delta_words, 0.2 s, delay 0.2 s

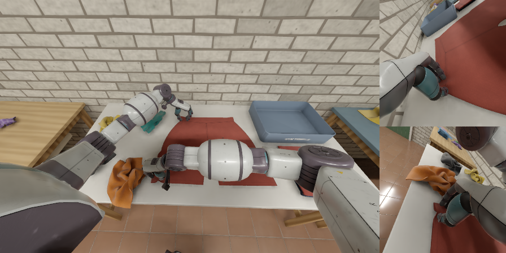R -165 669 272, -1 100 0, -94 -1 35, 25, tips 21 37 152, 30 82 155, 6 82 154. L -41 668 681, 1 100 0, -98 1 -17, 24, tips 21 -36 153, 30 -81 154, 6 -81 154. Base. Head 22 48. Camera 1490, 0 74 67, 100 0 0

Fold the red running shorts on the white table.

R right 1 down 3 away 1 tipaway 0 close 25t504528490i500480493m500489497 L down 4 away 1 tipaway 0 close 24t504471490i499518494m500510496 E499500
